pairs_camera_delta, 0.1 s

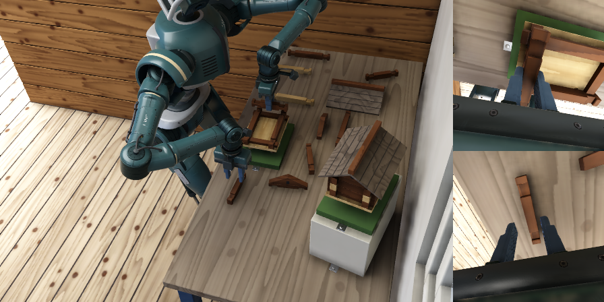R 27 83 1728, 8 70 71, 92 22 -32, 36. L 155 -164 1865, 8 69 72, -32 70 -64, 17. Base. Camera 1359, -8 -70 -71

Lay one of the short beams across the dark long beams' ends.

R: position x=+2 y=+6 z=+6 | L: position x=+1 y=+4 z=+4 rotation rx=+0.0 ry=-0.1 rz=-0.1 grip=-17 | base forward=+0 left=+0 turn_left=+0.0
